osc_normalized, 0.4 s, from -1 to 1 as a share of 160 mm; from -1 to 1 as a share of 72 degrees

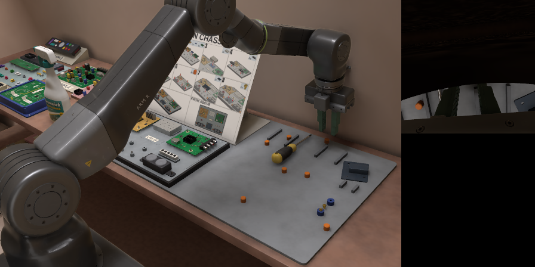R 777 -141 756, 10 0 -100, -1 -100 0, 24. Base. Camera -167 -620 1355, 61 61 -50, 68 -73 -7

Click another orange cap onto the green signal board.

[-0.002, 0.009, 0.000, 0.000, 0.000, 0.000, 0.56, 0.000, 0.000, 0.000]
